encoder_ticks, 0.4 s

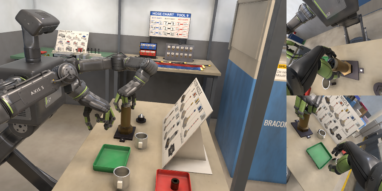R joints 109 76 -83 134 88 -75 39, 375 -230 177, 0 0 -100, 92 39 0, 39, tips 14 19 124, 24 74 125, 6 74 125, -10 40 66, -21 39 60. L joints 96 21 -85 76 131 -98 -87, 428 40 138, 1 0 -100, 85 52 1, 54, tips 13 -11 124, 23 -80 126, 5 -80 126, -10 -42 57, -22 -41 51. Torso joints 350. Base. Camera 581 -943 572, -7 94 -35, 99 9 6
3292,2909,1100,3575,3054,1190,2490,39,14,19,124,24,74,125,6,74,125,-10,40,66,-21,39,60,3141,2281,1079,2909,3536,934,1054,54,13,-11,124,23,-80,126,5,-80,126,-10,-42,57,-22,-41,51,350,0,0,2048

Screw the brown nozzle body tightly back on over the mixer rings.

3292,2909,1100,3575,3054,1190,2490,40,15,19,124,24,74,125,6,73,125,-10,40,66,-21,39,60,3172,2441,1043,3131,3459,1255,1509,54,15,-12,124,23,-82,126,6,-81,126,-10,-40,63,-21,-40,57,350,0,0,2048
